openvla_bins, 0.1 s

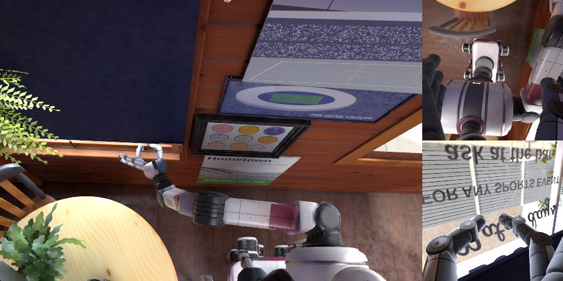R -268 24 1353, -45 -80 40, -89 38 -26, 16, tips 0 -18 145, 23 103 129, 0 16 147, -23 103 129. L 69 326 723, -11 35 93, 1 -93 36, 126, tips 0 76 145, 23 -74 147, 0 -74 147, -23 -74 147. Camera 2163, 11 -35 -93

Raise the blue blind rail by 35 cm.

129 123 117 130 127 128 31 128 128 128 128 128 128 128 128 128 128 128 128 128 128 128 128 128 128 255 128 128 128 128 128 128 128 128 128 128 128 128
